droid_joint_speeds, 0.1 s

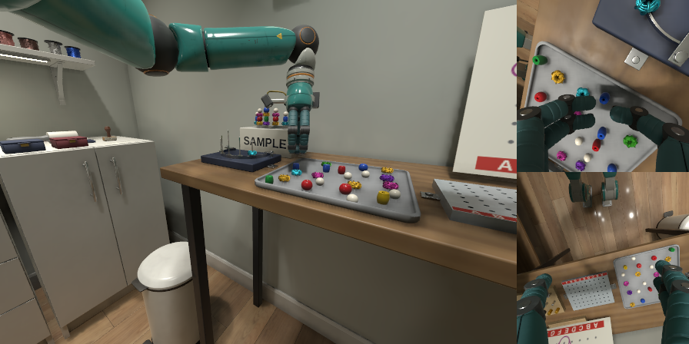R joints 144 40 -70 100 120 -98 6, 370 41 1045, 0 0 -100, 0 100 0, 126, tips 0 -75 146, 12 74 147, -12 74 147. L joints 90 77 -51 91 -78 99 72, 515 307 842, -18 -14 -97, 80 56 -23, 15, tips 0 17 129, 12 -16 130, -12 -16 130. Torso joints 356. Base. Camera 157 66 924, 67 68 -28, 71 -70 0

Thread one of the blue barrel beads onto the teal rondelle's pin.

[0.00, 0.00, 0.00, 0.00, 0.00, 0.00, 0.00, 0.00, 0.000, 0.000, 0.000, 0.000, 0.000, 0.000, 0.000, 0.000, 0.000, -0.08, -0.08, -0.04, 0.02, -0.10, -0.05, -0.31, 0.87, 0.000, 0.000, 0.000, 0.000, 0.000, 0.000, 0.000, 0.000, 0.000, 0.000, 0.000, 0.000, 0.00]
